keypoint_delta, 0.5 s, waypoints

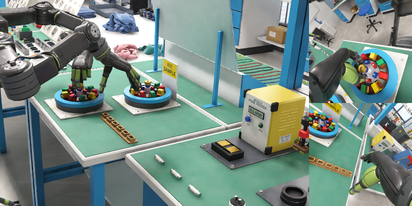R -104 541 1442, 0 100 1, 93 0 36, 96, tips 15 -12 123, 21 106 124, 4 106 125, -13 107 122, -28 104 102. L -281 637 1731, 0 100 1, 15 -1 99, 37, tips 15 -21 124, 23 -72 126, 6 -72 125, -10 -40 62, -21 -40 56. Base. Camera 733, 1 38 93, 100 -3 0

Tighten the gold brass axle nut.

R500500500 L500499500462499486540499513t500500500i500500500m500500500r500500503l500500504 B500500500
